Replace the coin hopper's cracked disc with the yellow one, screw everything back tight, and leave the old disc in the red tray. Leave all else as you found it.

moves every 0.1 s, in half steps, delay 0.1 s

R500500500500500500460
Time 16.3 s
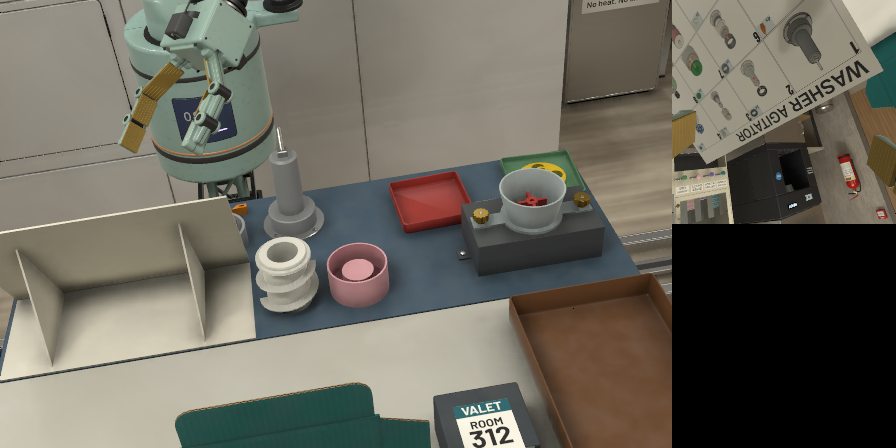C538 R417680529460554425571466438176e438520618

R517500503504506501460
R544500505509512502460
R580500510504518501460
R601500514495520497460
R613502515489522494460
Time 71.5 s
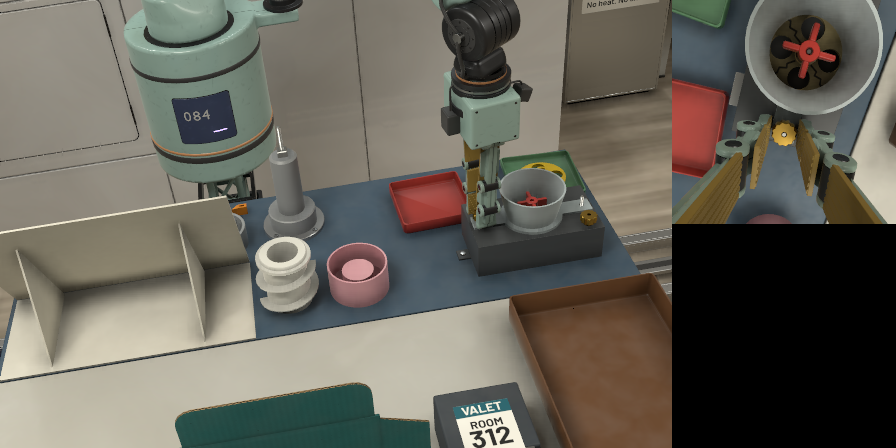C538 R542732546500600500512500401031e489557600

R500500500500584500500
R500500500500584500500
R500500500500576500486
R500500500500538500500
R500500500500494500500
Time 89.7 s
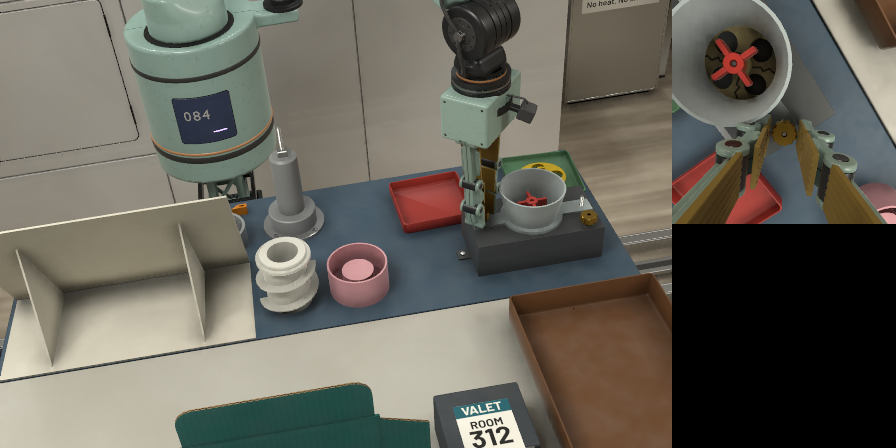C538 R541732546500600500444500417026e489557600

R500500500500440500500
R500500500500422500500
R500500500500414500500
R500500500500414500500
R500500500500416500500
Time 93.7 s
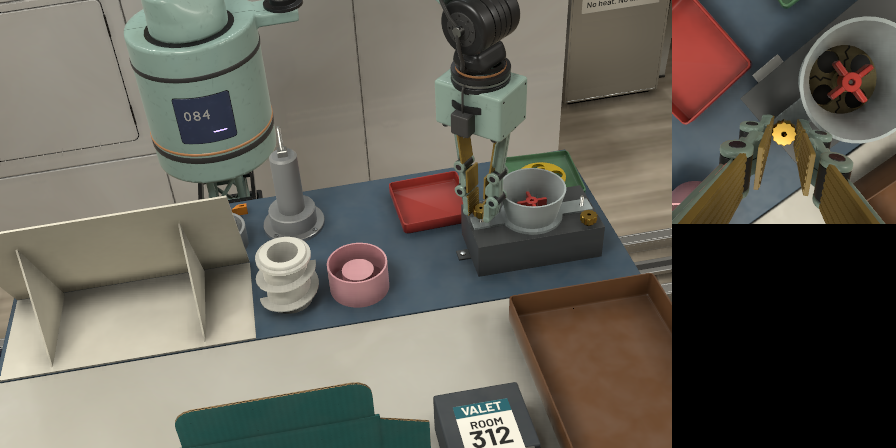C538 R542728546500600500573500432025e487554601

R507480474500560500500
R509492463502568502500
R512500459500570500500
R509514463500560500500
R505526474498544498500
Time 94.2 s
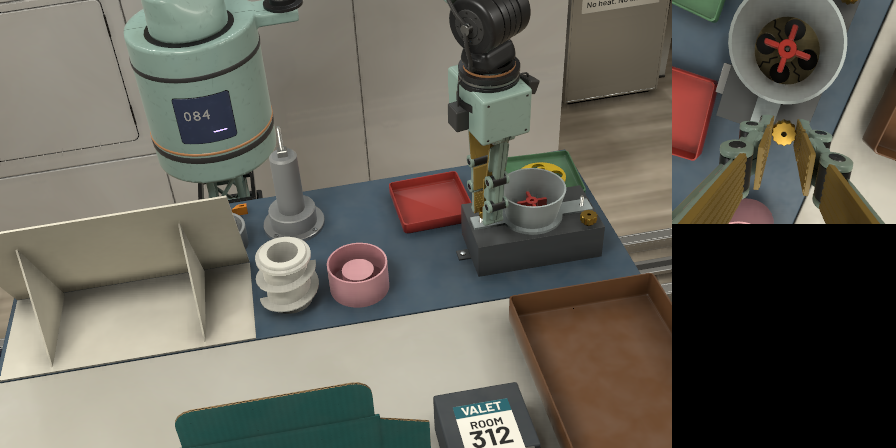C538 R544726537499600501525501403025e487558597

R503534485498524498500
R501536494
R500528498
R500516500498500500510
R500502502498500500508
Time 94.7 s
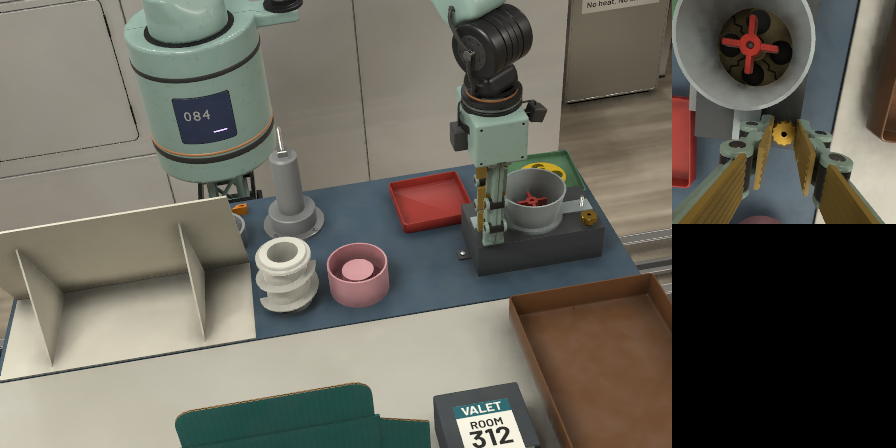C538 R544734535500600500514500401025e489563594

R500500502500500500500
R500500500
hold
hold
hold
hold
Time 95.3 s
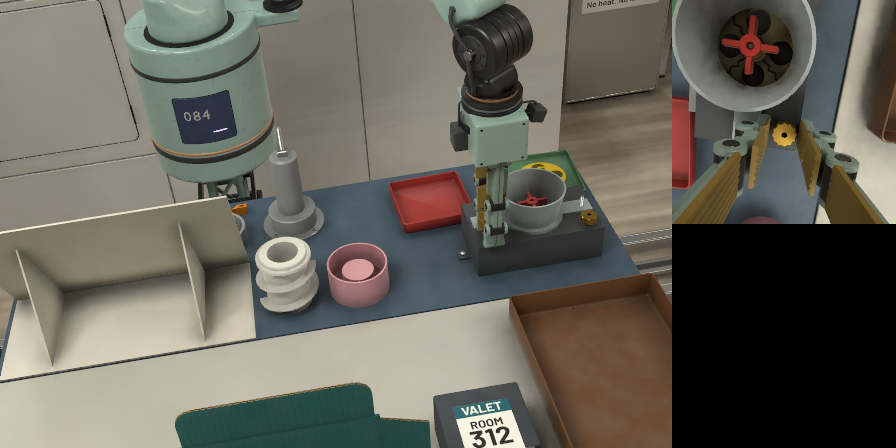C538 R544734535500600500514500401033e490563594

hold
R500474500
R500444500500500500540
R500414500500502498540
R502410502498504498540
R512424508495514495540
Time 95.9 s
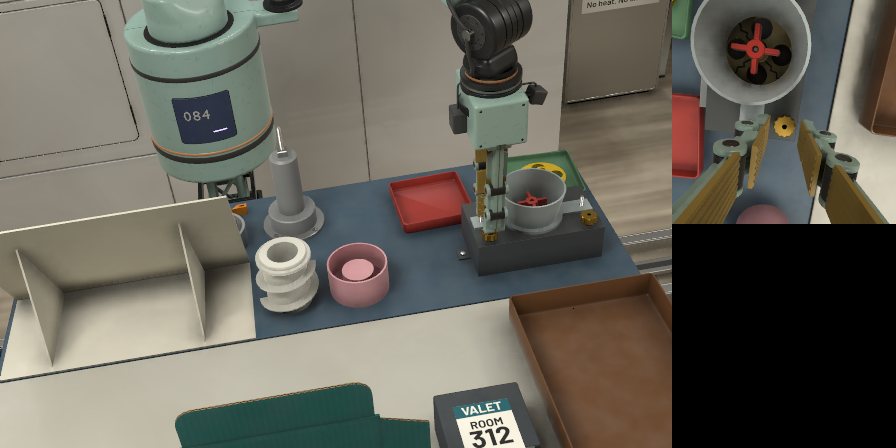C538 R544722535501600500513499401045e485554600

R522444516492526489540
R531470522488538482540
R536482527487546476540
R541492530486550472535
R541498528490550469500
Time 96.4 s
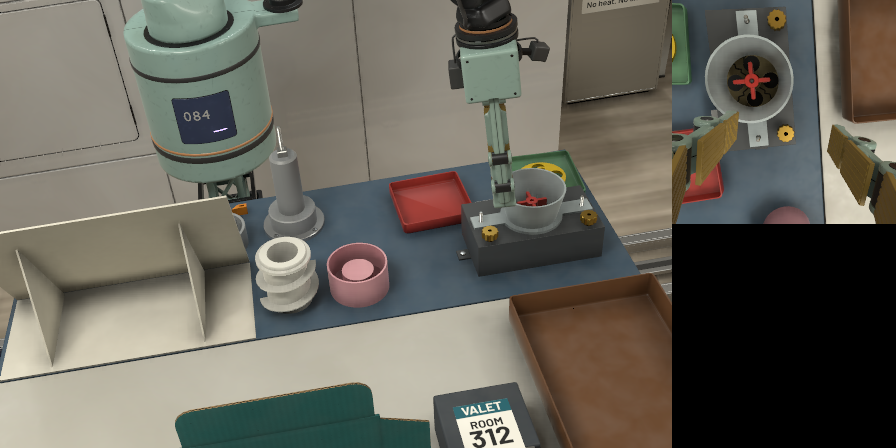C538 R551711540513598488482490402117e481543611

R541500528491548467500
R539504529495548466500
R536516527497542468500
R531528522498536470500
R521546514500524480500
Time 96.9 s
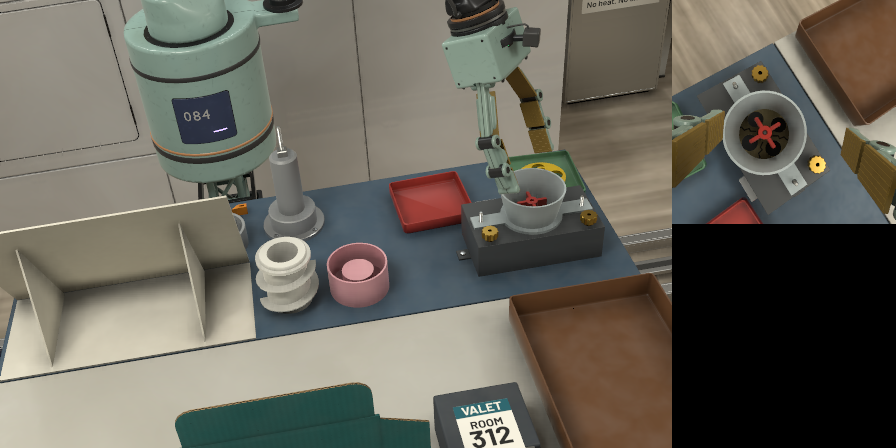C538 R561713547531591472442495419130e483541617

R512556510500512488500
R507560507
R506552507500500498500
R500530502
R500512500
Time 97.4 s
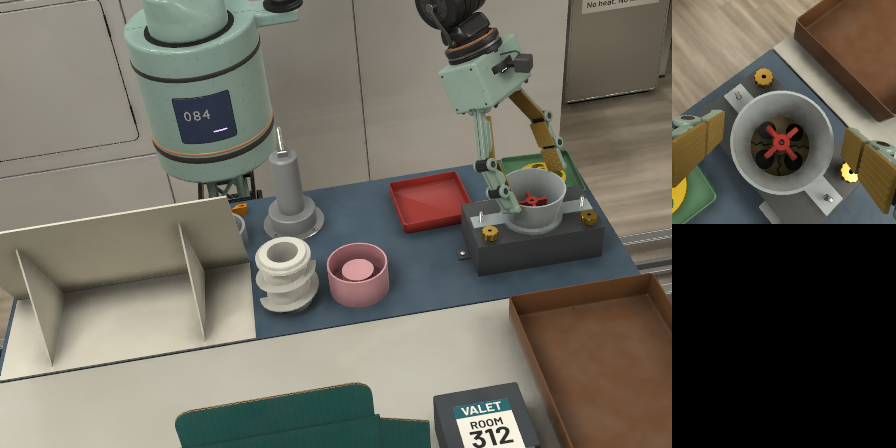C538 R563726549535588469434500425130e490548612

R500498502
hold
hold
hold
R500500500500500500474
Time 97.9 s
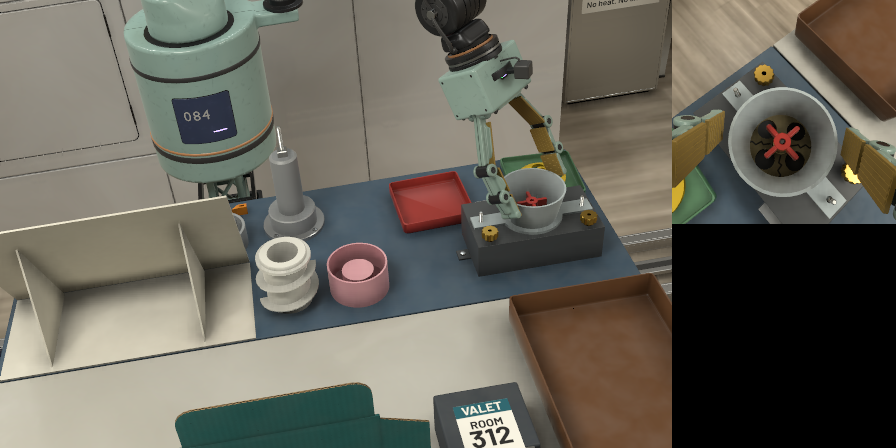C538 R563726549536588469435500424130e490548612

hold
hold
hold
hold
hold
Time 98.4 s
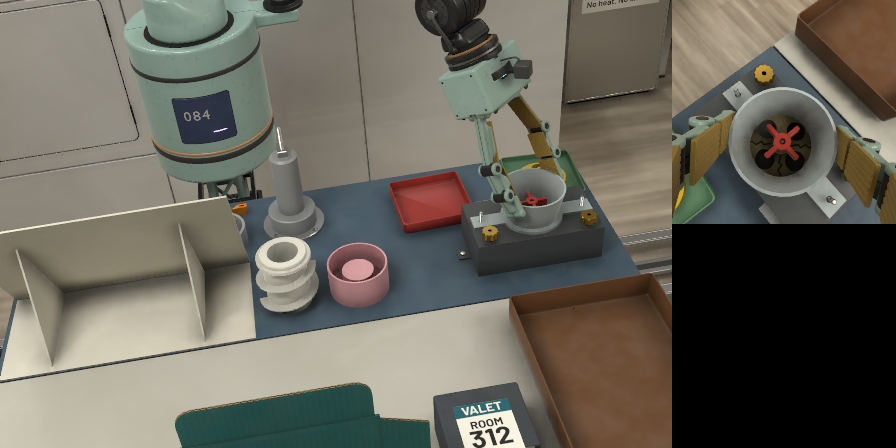C538 R563726549536588469435500424109e490548612

R500488500
R500462500500500500492
R495440495
R487432486500502500500
R471448467500506500500
R450470445500512500500
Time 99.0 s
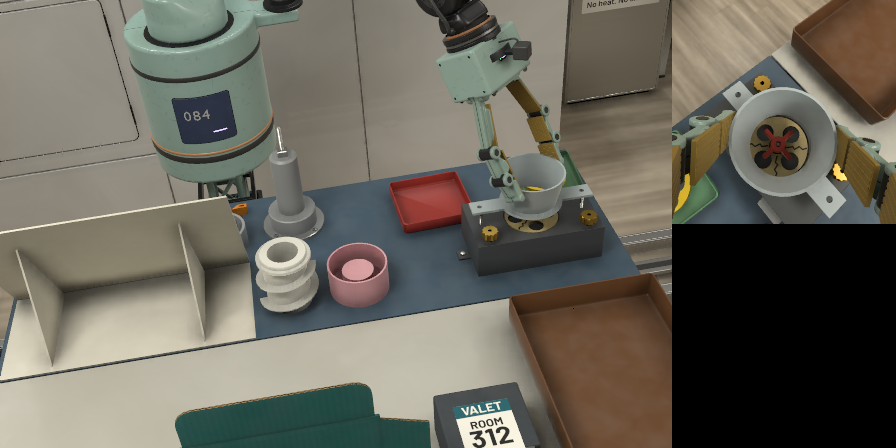C538 R562715547535588469434500425108e483541616

R429490423500514500500
R418500411500516500500
R411498404500518500500
R406498399500518500500
R408500401500516500500
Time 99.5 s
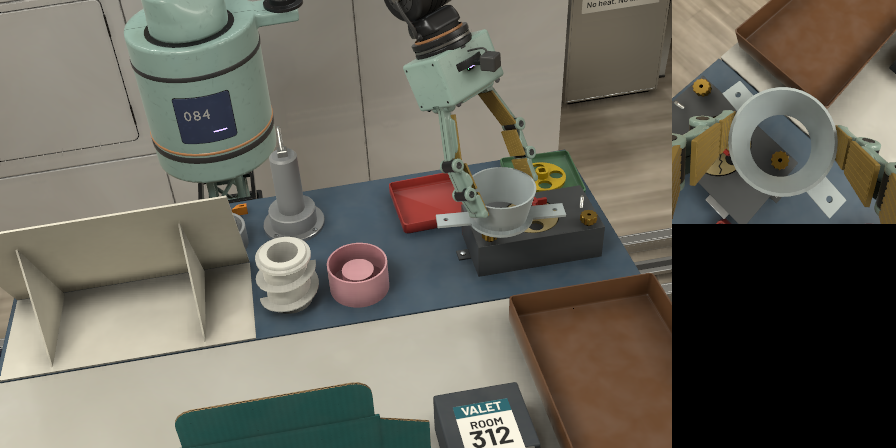C538 R543713528531588465424501435108e472540606

R406498399498516500500
R406506401500516500500
R410516408498516500500
R419532417498514500500
R440548439498510500500
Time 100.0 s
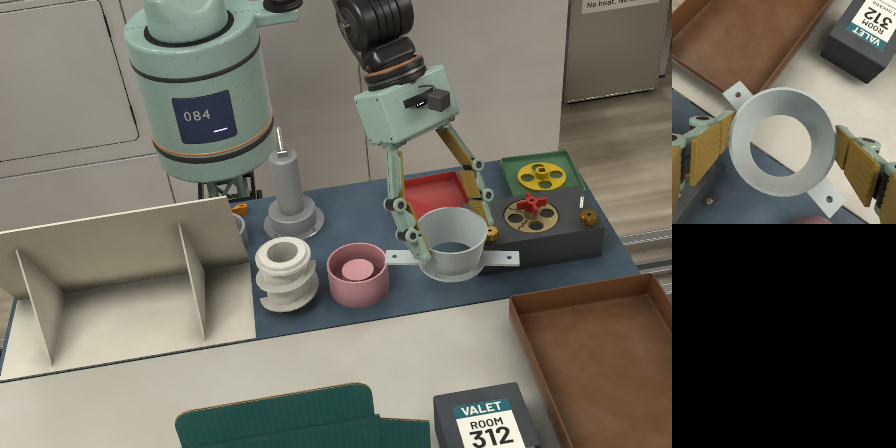C538 R521715505525589461416500446108e462544594

R459560459498506500500
R470570474498504498500
R487574488
R493574495
R496572499
